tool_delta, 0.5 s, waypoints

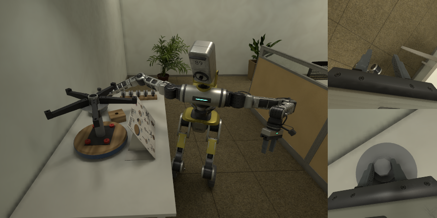R -579 764 1361, -67 70 24, 33 0 94, 42. L 560 663 706, -8 96 -28, -90 -19 -39, 52. Base. Camera 839, 0 51 86, 100 -1 0

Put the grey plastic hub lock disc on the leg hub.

R586500417500500500490 L526522387 B500500500
